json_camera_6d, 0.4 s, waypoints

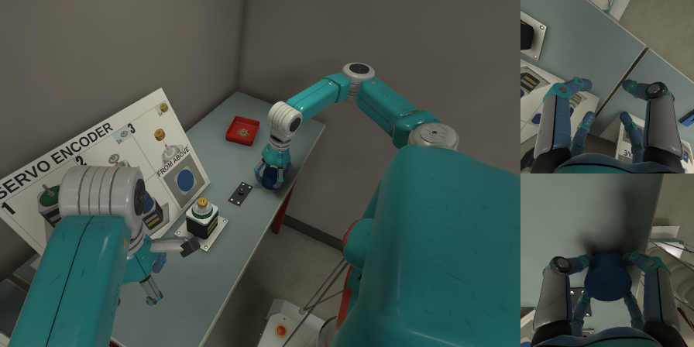R 35 10 884, -14 72 68, 33 68 -65, 56, tips 0 -34 124, 36 0 123, 0 35 123, -35 0 123. L -200 177 460, -15 71 69, 77 52 -37, 60, tips 0 37 123, 37 0 123, 0 -36 123, -36 0 123. Base. Camera 644, 14 -71 -69
{"right": {"position": [0.035, 0.010, 0.884], "rotation": [0.935, -0.134, 0.329, 0.328, 0.683, -0.652], "gripper": 0.056, "thumb": [0.000, -0.034, 0.124], "index": [0.036, 0.000, 0.123], "middle": [0.000, 0.035, 0.123], "ring": [-0.035, 0.000, 0.123]}, "left": {"position": [-0.200, 0.177, 0.460], "rotation": [0.619, -0.478, 0.623, 0.772, 0.517, -0.370], "gripper": 0.060, "thumb": [0.000, 0.037, 0.123], "index": [0.037, 0.000, 0.123], "middle": [0.000, -0.036, 0.123], "ring": [-0.036, 0.000, 0.123]}, "base": [0.000, 0.000, 0.000]}

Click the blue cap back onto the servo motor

{"right": {"position": [0.035, 0.009, 0.883], "rotation": [0.935, -0.134, 0.329, 0.328, 0.683, -0.652], "gripper": 0.036, "thumb": [0.000, 0.008, 0.097], "index": [-0.018, 0.000, 0.084], "middle": [0.000, -0.017, 0.084], "ring": [0.017, 0.000, 0.084]}, "left": {"position": [-0.200, 0.177, 0.460], "rotation": [0.619, -0.478, 0.623, 0.772, 0.517, -0.370], "gripper": 0.060, "thumb": [0.000, 0.037, 0.123], "index": [0.037, 0.000, 0.123], "middle": [0.000, -0.036, 0.123], "ring": [-0.037, 0.000, 0.123]}, "base": [0.000, 0.000, 0.000]}
